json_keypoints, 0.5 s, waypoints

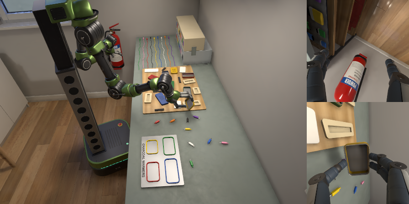R 531 -538 969, 80 -19 -56, 54 -18 83, 49, tips 0 -33 145, 12 33 146, -12 33 146. L 282 427 865, 33 34 -88, -94 6 -33, 126, tips 0 75 145, 12 -74 147, -12 -74 147. Base. Camera 21 -1331 1813, 25 70 -67, 92 -38 -6
{"right": {"points": [434.0, -515.7, 1037.0, 512.1, -532.1, 940.9, 549.0, -544.5, 997.9], "thumb": [0.0, -33.4, 145.1], "index": [11.5, 32.8, 146.4], "middle": [-11.5, 32.7, 146.5]}, "left": {"points": [241.6, 385.9, 970.5, 212.8, 431.7, 840.8, 350.3, 422.7, 889.5], "thumb": [0.0, 75.2, 145.4], "index": [11.5, -74.1, 146.5], "middle": [-11.5, -74.1, 146.5]}, "base": [0.0, 0.0, 0.000]}

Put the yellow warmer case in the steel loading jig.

{"right": {"points": [373.7, -592.1, 1051.3, 423.3, -653.0, 956.6, 413.1, -692.5, 992.1], "thumb": [0.0, -21.6, 142.6], "index": [11.5, 23.3, 144.9], "middle": [-11.5, 22.8, 144.4]}, "left": {"points": [241.6, 385.9, 970.4, 212.8, 431.8, 840.8, 350.3, 422.8, 889.5]}}
